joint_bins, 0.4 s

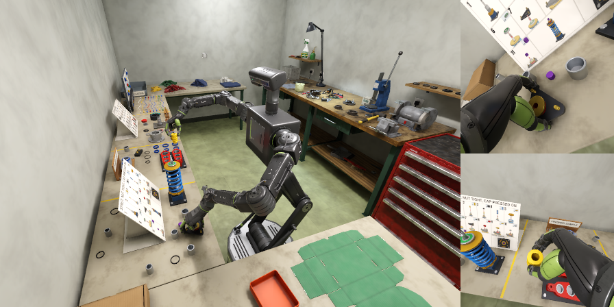R joints 109 84 -104 104 -84 48 -140, 495 -366 308, 9 49 -87, 98 -19 -1, 31, tips 16 22 124, 24 67 125, 7 68 125, -10 43 56, -22 42 51. L joints 71 40 -106 99 27 -56 87, 509 159 24, 1 1 -100, -100 2 -1, 80, tips 15 -1 125, 24 -96 126, 6 -96 125, -10 -43 55, -22 -42 51. Torso joints 461. Base. Camera 607 951 929, -30 -80 -51, -94 35 0

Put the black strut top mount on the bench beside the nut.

128 128 128 128 128 128 128 44 128 128 128 128 128 128 128 128 128 128 128 128 128 128 128 130 128 129 128 130 127 126 173 128 128 128 128 128 128 128 128 128 128 128 128 128 128 128 128 128 128 128
